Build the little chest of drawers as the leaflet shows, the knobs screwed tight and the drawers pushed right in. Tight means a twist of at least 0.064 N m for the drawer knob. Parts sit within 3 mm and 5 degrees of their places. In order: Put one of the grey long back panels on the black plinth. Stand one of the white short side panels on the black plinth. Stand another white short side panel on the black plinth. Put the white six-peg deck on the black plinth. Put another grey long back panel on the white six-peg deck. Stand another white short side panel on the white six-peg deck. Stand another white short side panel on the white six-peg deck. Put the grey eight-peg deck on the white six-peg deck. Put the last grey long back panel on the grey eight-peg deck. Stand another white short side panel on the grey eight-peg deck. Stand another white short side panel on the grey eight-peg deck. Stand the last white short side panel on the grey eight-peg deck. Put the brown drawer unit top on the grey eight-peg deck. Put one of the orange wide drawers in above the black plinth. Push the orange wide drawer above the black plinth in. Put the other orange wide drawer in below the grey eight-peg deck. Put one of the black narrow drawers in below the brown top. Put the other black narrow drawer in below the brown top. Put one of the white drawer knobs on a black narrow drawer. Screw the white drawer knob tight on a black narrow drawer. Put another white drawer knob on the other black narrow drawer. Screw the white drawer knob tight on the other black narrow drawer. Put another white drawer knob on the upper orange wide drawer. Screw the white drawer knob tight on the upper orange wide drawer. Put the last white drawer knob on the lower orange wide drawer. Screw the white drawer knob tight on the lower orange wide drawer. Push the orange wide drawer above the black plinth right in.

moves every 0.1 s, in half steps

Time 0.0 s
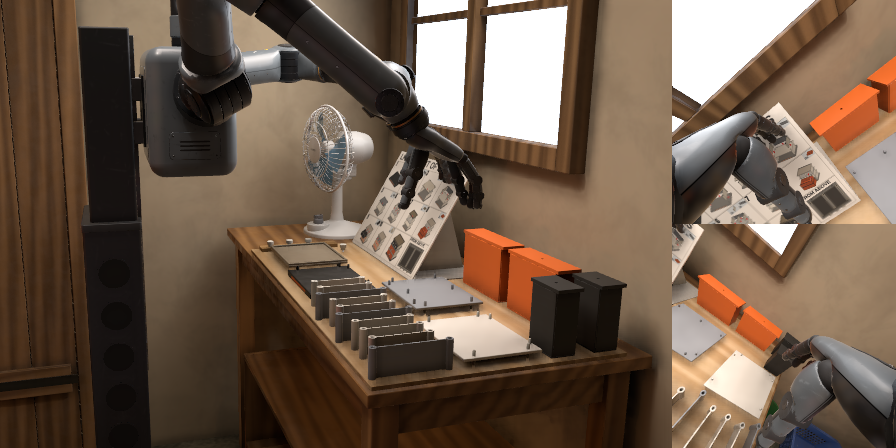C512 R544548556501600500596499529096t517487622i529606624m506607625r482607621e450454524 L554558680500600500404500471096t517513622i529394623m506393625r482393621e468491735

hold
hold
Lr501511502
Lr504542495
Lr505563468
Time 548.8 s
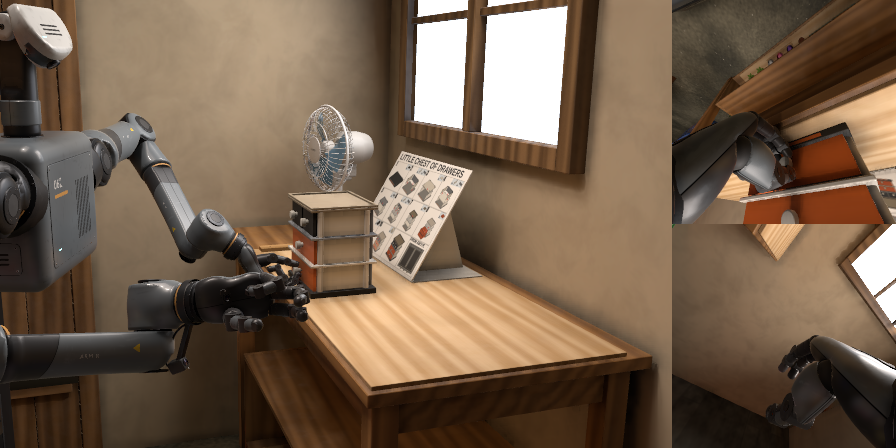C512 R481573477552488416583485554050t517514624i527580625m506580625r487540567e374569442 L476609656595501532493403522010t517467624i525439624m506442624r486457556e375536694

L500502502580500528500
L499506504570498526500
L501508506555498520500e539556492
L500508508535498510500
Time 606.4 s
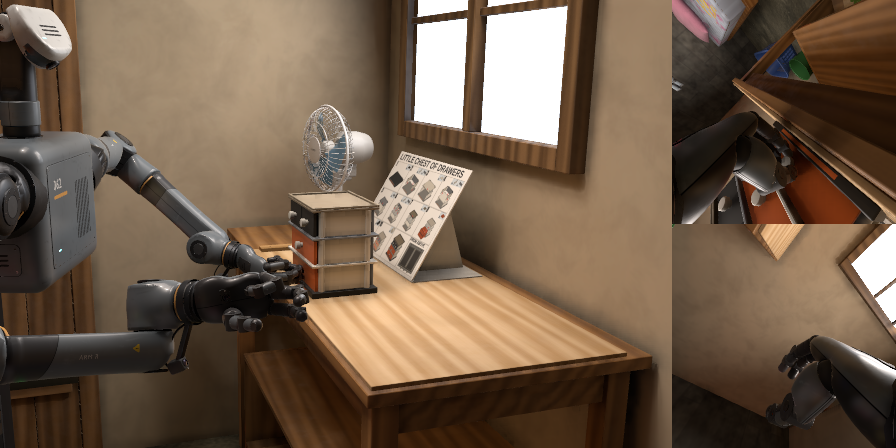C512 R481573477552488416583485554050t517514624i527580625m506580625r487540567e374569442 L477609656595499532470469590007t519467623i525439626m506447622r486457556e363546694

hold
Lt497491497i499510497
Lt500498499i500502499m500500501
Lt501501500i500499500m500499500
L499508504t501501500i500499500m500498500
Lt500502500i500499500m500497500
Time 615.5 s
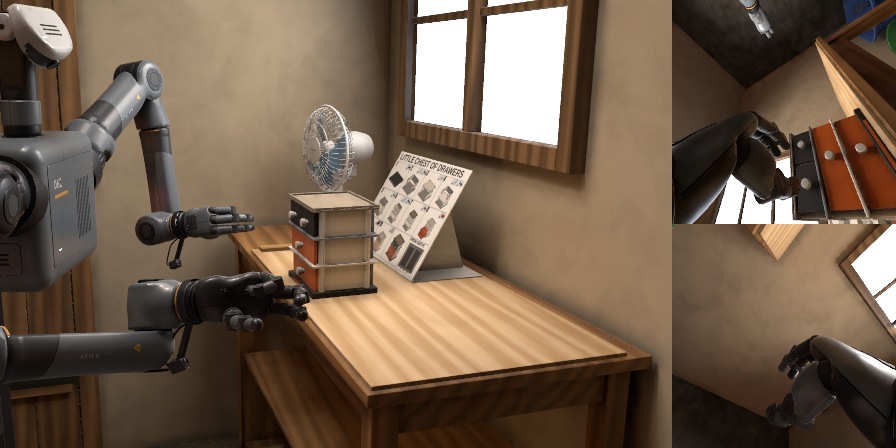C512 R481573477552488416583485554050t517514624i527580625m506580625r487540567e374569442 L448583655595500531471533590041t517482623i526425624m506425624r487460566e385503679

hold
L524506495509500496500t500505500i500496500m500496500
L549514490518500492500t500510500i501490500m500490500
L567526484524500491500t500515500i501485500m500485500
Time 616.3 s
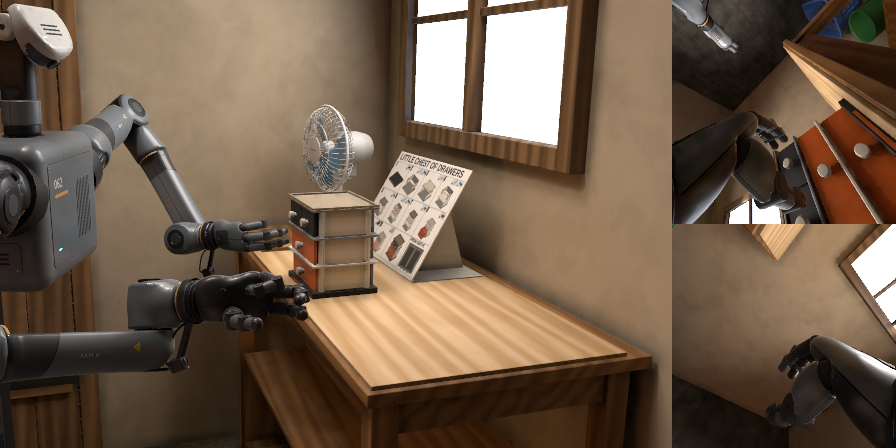C512 R481573477552488416583485554050t517514624i527580625m506580625r487540567e374569442 L468584645593487533468508594073t517498623i528409625m506409624r487460566e372524692

L507452460507496514500e567384445
L490460490499498514500e557368425
L476472534488500510500e526394430
L475484556484502507500e495438456
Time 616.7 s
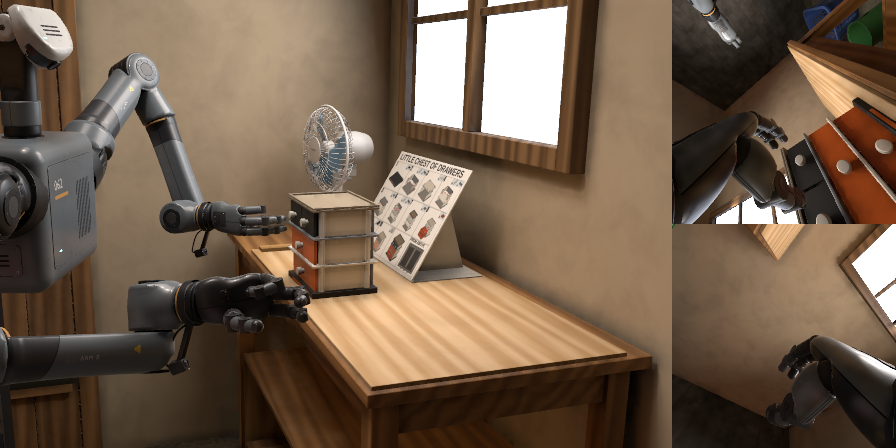C512 R481574477552488416583485553050t517514624i527580625m506580625r487540567e374569442 L465577646594497533467508594073t517498623i528409625m506409624r487460566e383500678

L500494545489502504500e483484494
L519500525
L516502510
hold
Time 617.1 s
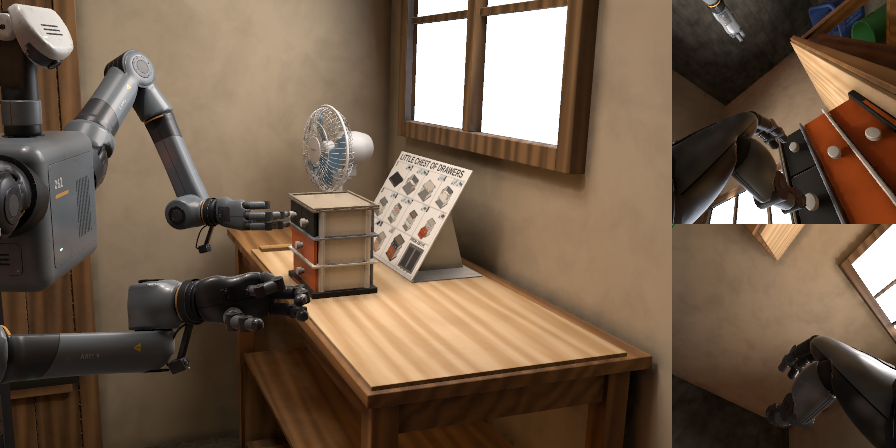C512 R481574477552488416583485554050t517514624i527580625m506580625r487540567e374569442 L467577651595499533468511594073t517498623i528409625m506409624r487460566e380498677

hold
hold
L515500505
L530498511498498500500
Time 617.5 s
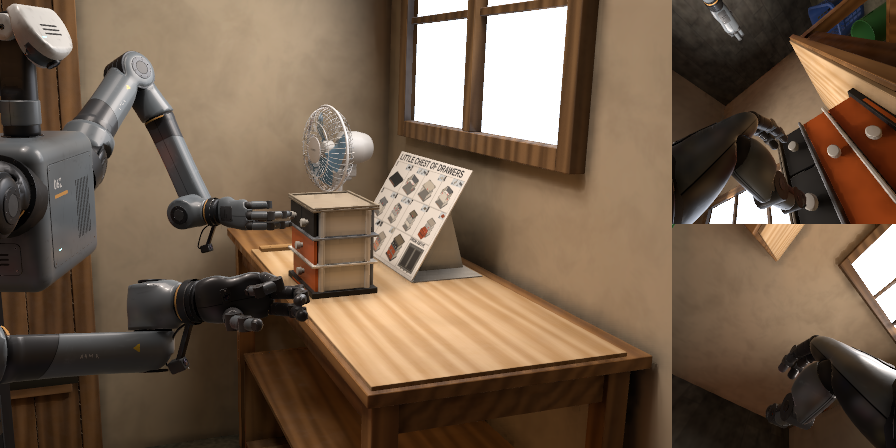C512 R481573477552488416583485554050t517514624i527580625m506580625r487540567e374569442 L469577652594499533467511594073t517498623i528409625m506409624r487460566e380499678

L528498510
L519498508
L513500505
L510500502
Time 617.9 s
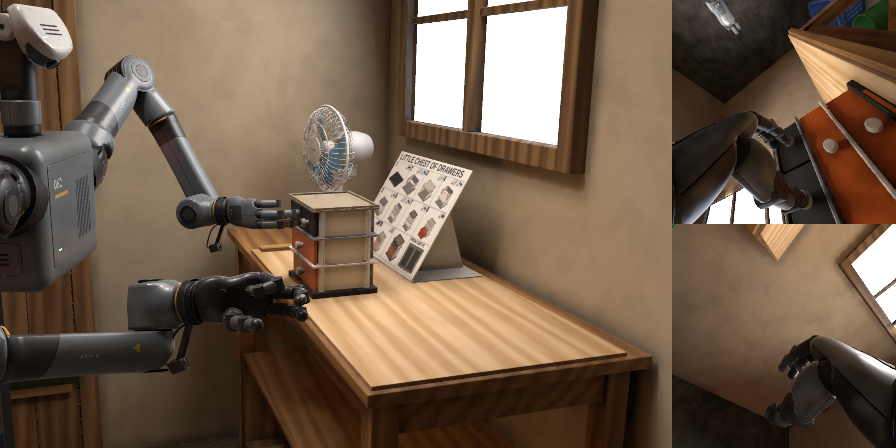C512 R481573477552488416583485554050t517514624i527580625m506580625r487540567e374569442 L474577653594499534467512594073t517498623i528409625m506409624r487460566e380502680

L506500501
hold
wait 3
L502500500
hold
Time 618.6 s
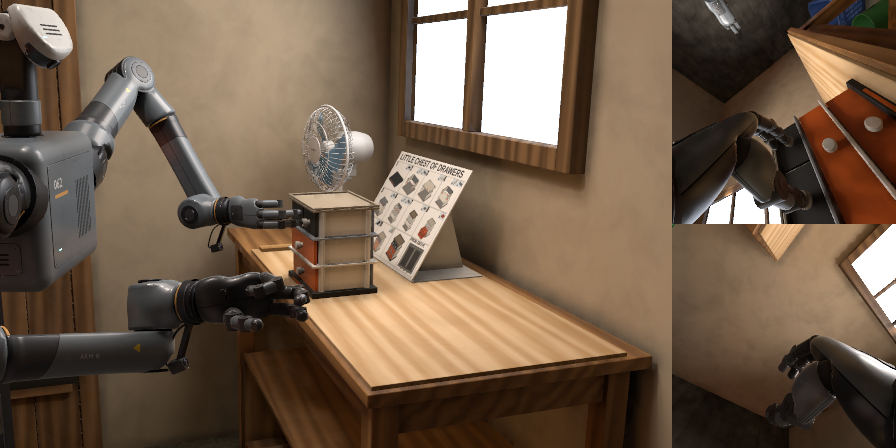C512 R481573477552488416583485554050t517514624i527580625m506580625r487540567e374569442 L474577654594499534467512594073t517498623i528409625m506409624r487460566e380502680

hold
hold
hold
L488500497
L475502494
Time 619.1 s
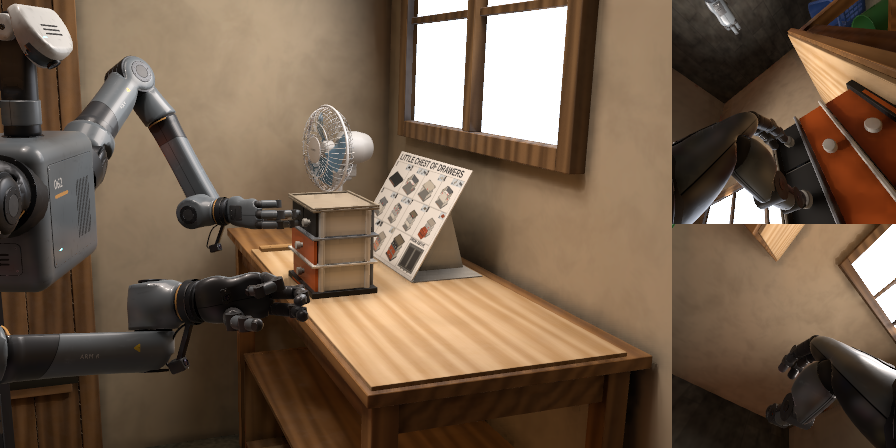C512 R481573477552488416583485554050t517514624i527580625m506580625r487540567e374569442 L473577653594499534467512594073t517498623i528409625m506409624r487460566e380502680

L472518504
L479536520502500500500
L485548532
L488552536
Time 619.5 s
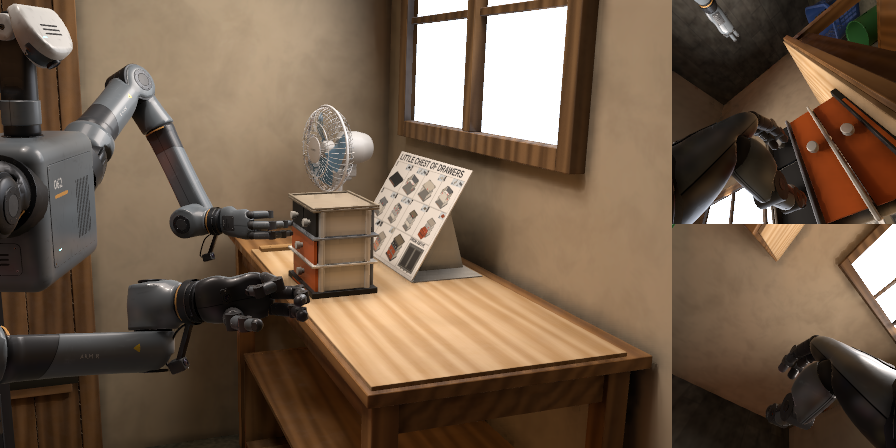C512 R481573477552488416583485554050t517514624i527580625m506580625r487540567e374569442 L468585658594499534467511594073t517498623i528409625m506409624r487460566e379506683

L490550535
L495542532
L507526522
L516510512
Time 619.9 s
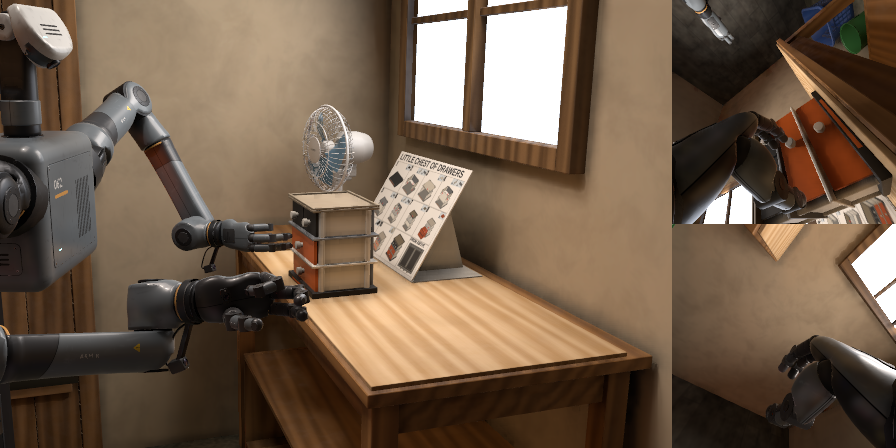C512 R481573477552488416583485554050t517514624i527580625m506580625r487540567e374569442 L468592664594499534467511594073t517498623i528409625m506409624r487460566e375517689

L517500506
L512498503
L506498501500500502500
hold
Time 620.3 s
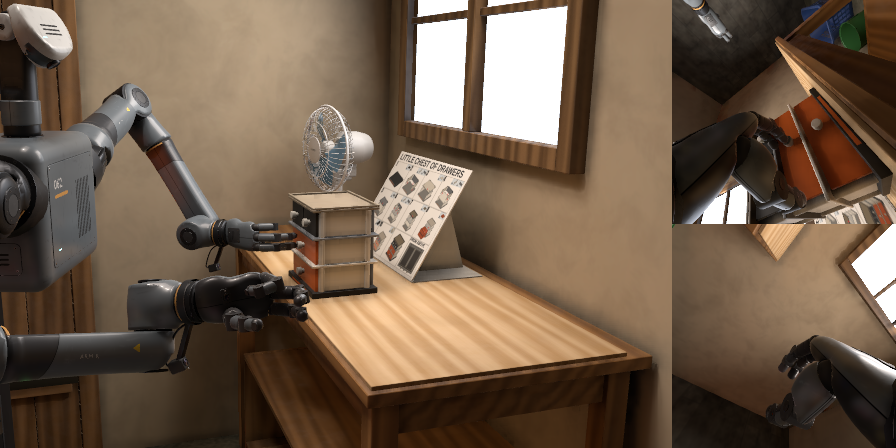C512 R481573477552488416583485554050t517514624i527580625m506580625r487540567e374569442 L470592665594500534467511594073t517498623i528409625m506409624r487460566e375518689

hold
L479500491
L456496484498500500500
L445482480493500496500
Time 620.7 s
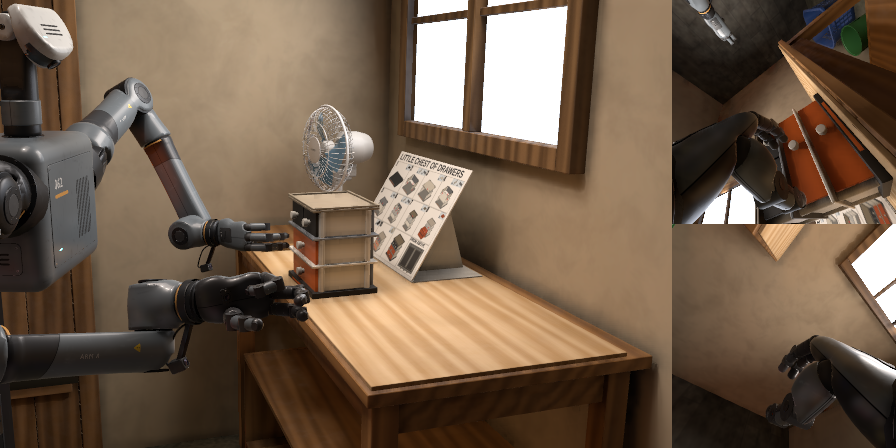C512 R481573477552488416583485554050t517514624i527580625m506580625r487540567e374569442 L464591662594500533467512594073t517498623i528409625m506409624r487460566e376514688

L442466475485500493500
L440454475479500491500
L442448475477502491500e520450463
L453454480479502491500e515462470
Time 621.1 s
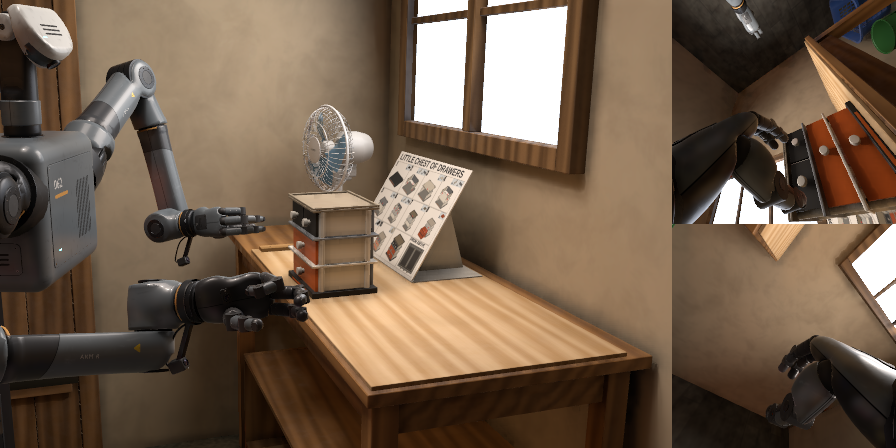C512 R481573477552488416583485554050t517514624i527580625m506580625r487540567e374569442 L452582657595500532469528591073t517498623i528409625m506409624r487460566e380503680

L468468485485502493500e506480483
L485484493493500494500e501494494
hold
R500500500
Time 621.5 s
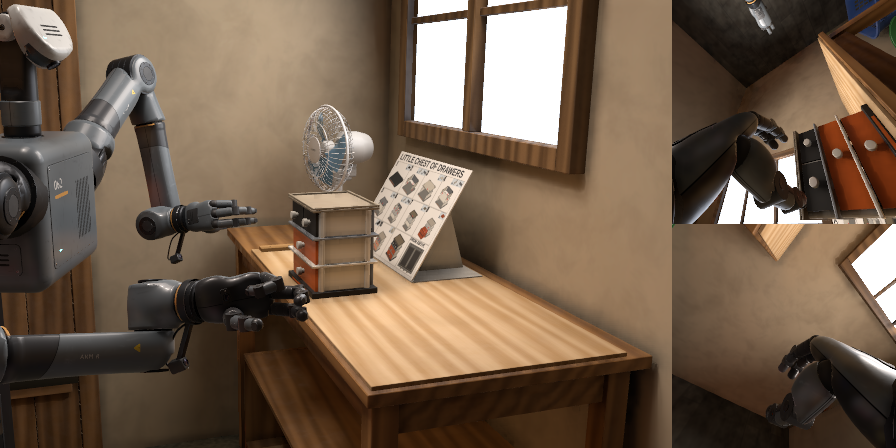C512 R481573477552488416583485554050t517514624i527580625m506580625r487540567e374569442 L449579655595500532470533589073t517498623i528409625m506409624r487460566e381500678

hold
L502496502
L511482523501504494500
L523466544503510488500e492484490
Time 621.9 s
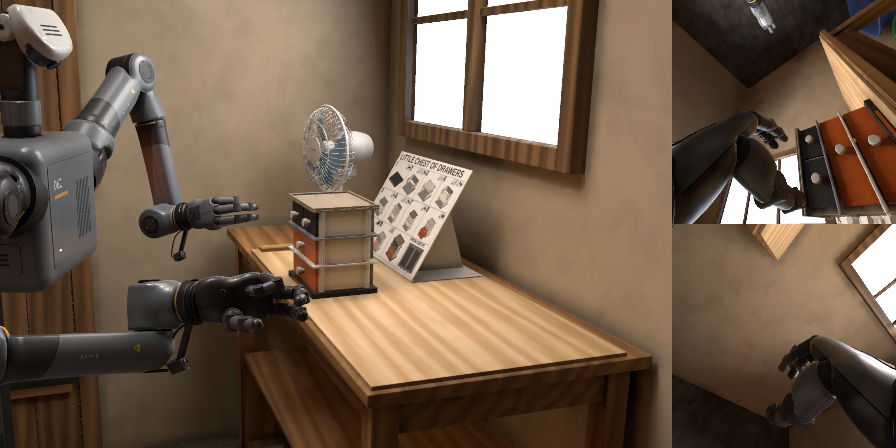C512 R481573477552488416583485554050t517514624i527580625m506580625r487540567e374569442 L451576658595496530473533590073t517498623i528409625m506409624r487460566e381499677

L535454563503514484500e483486494
L541448574503514484500
L543444577504514482500
L543442577504514480500
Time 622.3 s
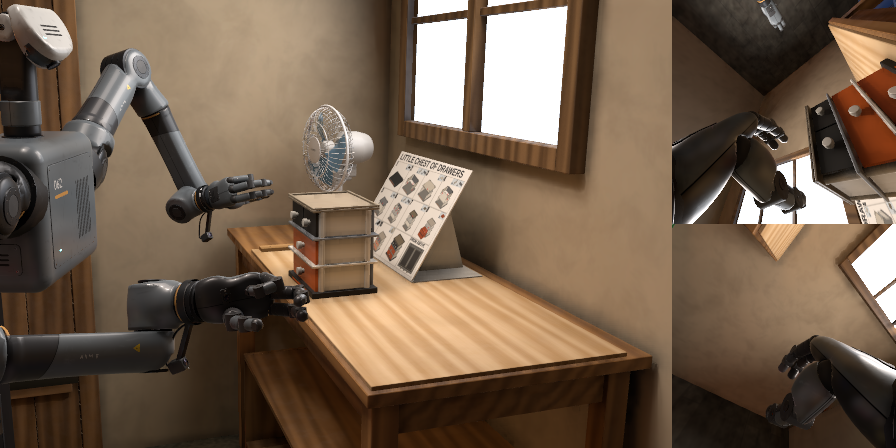C512 R481573477552488416583485554050t517514624i527580625m506580625r487540567e374569442 L458566672597486520486533593073t517498623i528409625m506409624r487460566e379497676

L543444577504514482500
L541446574504514482500
L532456560503510486500
L524468542502506490500
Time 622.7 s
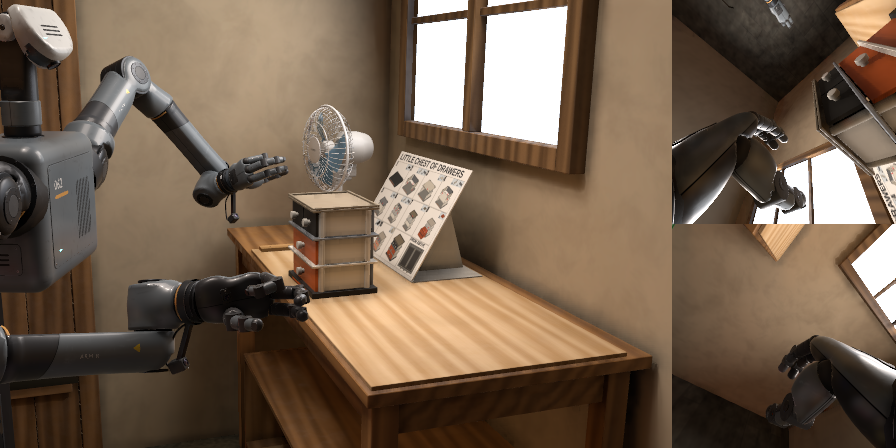C512 R481573477552488416583485554050t517514624i527580625m506580625r487540567e374569442 L467553688596473508501531595073t517498623i528409625m506409624r487460566e377502680

L512482521
hold
L500500500
hold
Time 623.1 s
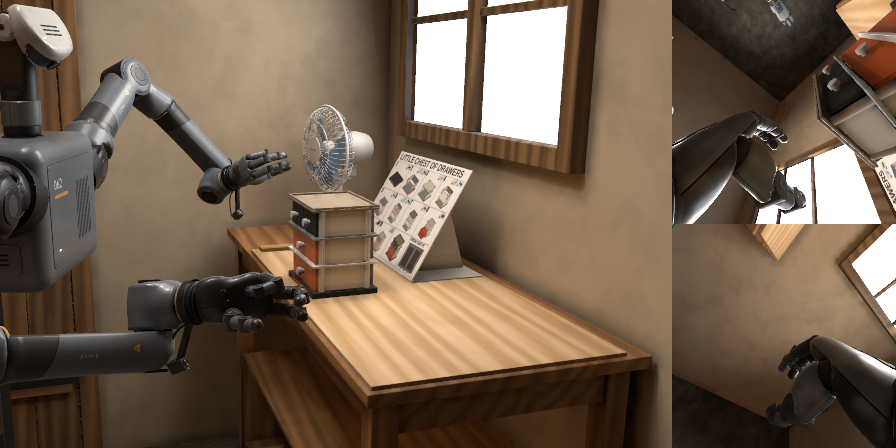C512 R481574477552488416583485554050t517514624i527580625m506580625r487540567e374569442 L468552689596472508501531595073t517498623i528409625m506409624r487460566e377503681

L498504498
L493518486503494505500
L484534472505488513500
L478546460508484518500
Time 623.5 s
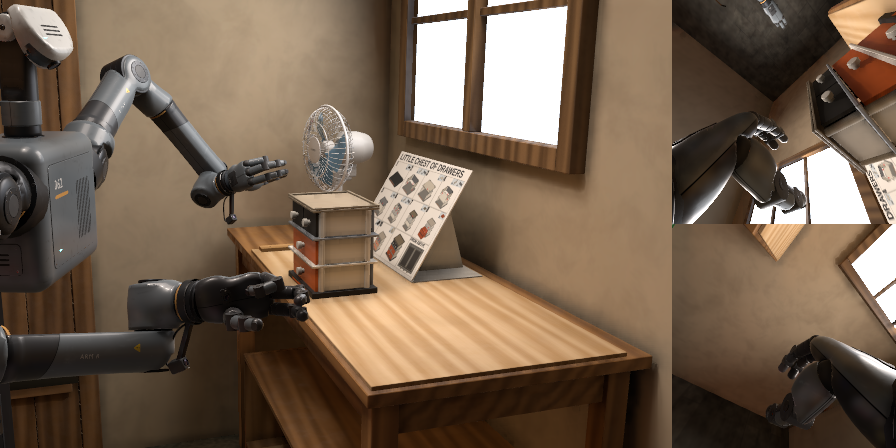C512 R481573477552488416583485554050t517514624i527580625m506580625r487540567e374569442 L466557686597477513494528596073t517498623i528409625m506409624r487460566e377501679

L473556453511482523500
L472562451511480525500
L474562451511480525500e497482485
L479558455511482523500e489490494
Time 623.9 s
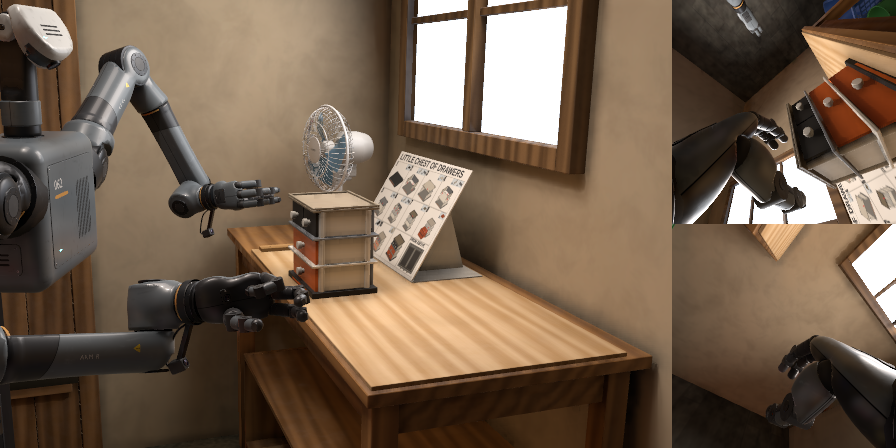C512 R481574477552488416583485554050t517514624i527580625m506580625r487540567e374569442 L461569677596491525477519595073t517498623i528409625m506409624r487460566e378496675

L486550460510486521500e485498501
L504532480505490513500e488506508
L522514501501496506500
L519504506
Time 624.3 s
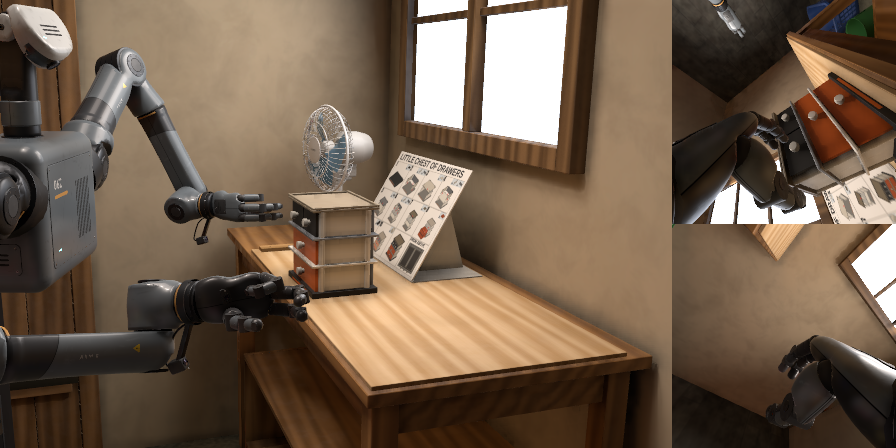C512 R481573477552488416583485554050t517514624i527580625m506580625r487540567e374569442 L462577673595499533468512594073t517498623i528409625m506409624r487460566e376497677

L507500504
hold
hold
L512498503502500500500
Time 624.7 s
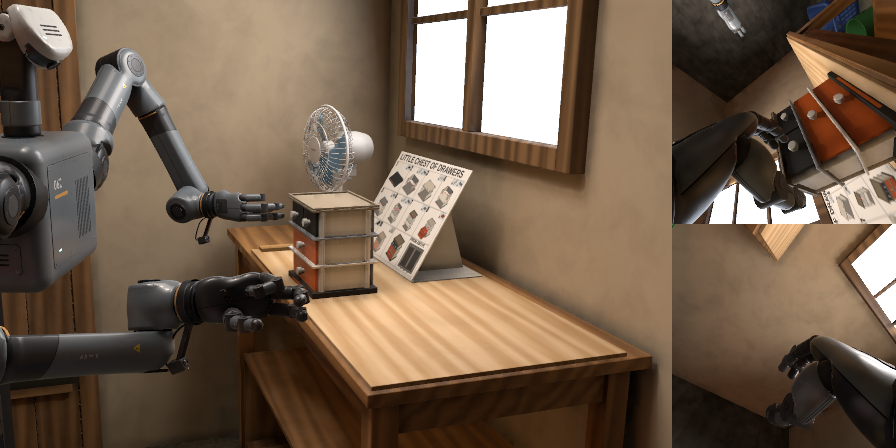C512 R481573477552488416583485554050t517514624i527580625m506580625r487540567e374569442 L463577673595499532468512594073t517498623i528409625m506409624r487460566e376497677

L521498507
L519500508
L511500505500500502500
L506500501
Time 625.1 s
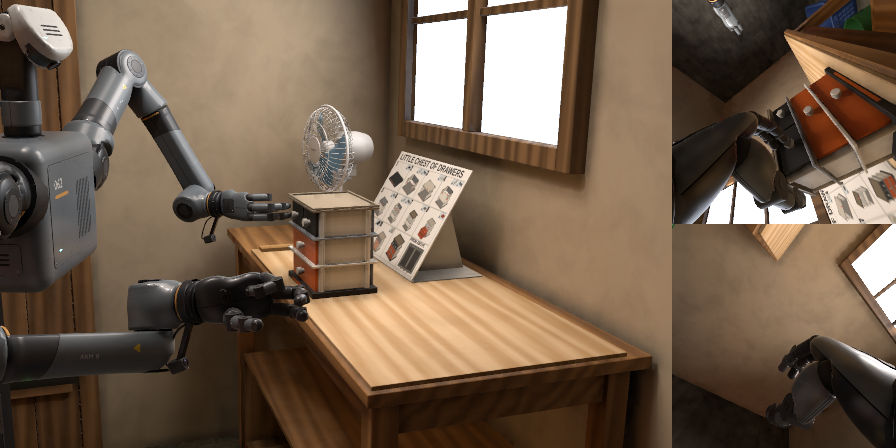C512 R481573477552488416583485554050t517514624i527580625m506580625r487540567e374569442 L467577674595500532468511594073t517498623i528409625m506409624r487460566e376498678

L506498501
hold
hold
hold
